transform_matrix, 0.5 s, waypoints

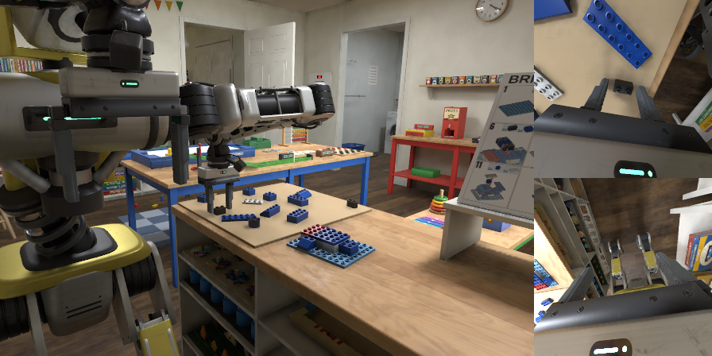R 278 20 1049, 0 0 -100, 0 -100 0, 110. L -159 400 830, 0 0 -100, -3 -100 0, 50. Base. Camera 676 -103 1144, -75 61 -23, 63 78 1
right matrix: 1.000 0.000 0.000 0.278 0.000 -1.000 0.000 0.020 0.000 0.000 -1.000 1.049; gripper: 0.110
left matrix: 0.999 -0.033 -0.003 -0.159 -0.033 -0.999 0.000 0.400 -0.003 0.000 -1.000 0.830; gripper: 0.050
base: 0.000 0.000 0.000

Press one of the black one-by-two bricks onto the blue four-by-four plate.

right matrix: 1.000 0.000 0.000 0.279 0.000 -1.000 0.001 0.020 0.000 -0.001 -1.000 1.049
left matrix: 0.999 -0.033 -0.003 -0.158 -0.033 -0.999 0.001 0.401 -0.003 -0.001 -1.000 0.826; gripper: 0.010
base: -0.001 0.000 0.000
